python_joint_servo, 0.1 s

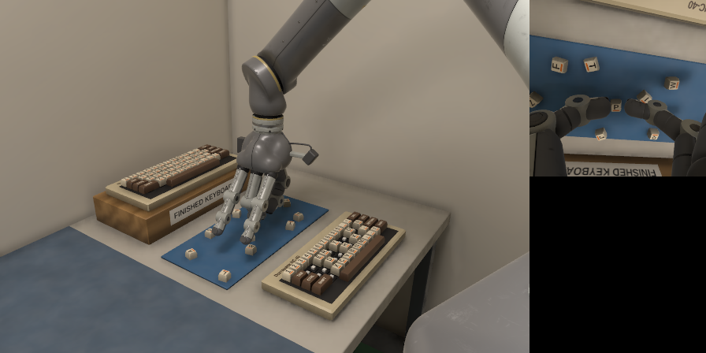R joints 22 51 22 87 -34 57 -125, 667 -59 44, -4 6 -100, -43 90 7, 15, tips 0 -20 158, 30 122 160, 0 18 160, -30 123 159. Torso joints 812. Camera -16 405 497, 76 -51 -41, -56 -83 0
arm.servo_j([0.386, 0.892, 0.388, 1.511, -0.593, 0.992, -2.186])
arm.gripper.move(0.015)
arm.move_thumb(0.000, -0.020, 0.158)
arm.move_index(0.030, 0.122, 0.160)
arm.move_middle(0.000, 0.018, 0.160)
arm.move_ring(-0.030, 0.123, 0.159)
torso.move(0.812)

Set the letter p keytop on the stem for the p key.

arm.servo_j([0.353, 0.945, 0.385, 1.440, -0.603, 1.001, -2.186])
arm.move_index(0.030, 0.126, 0.156)
arm.move_ring(-0.030, 0.125, 0.157)
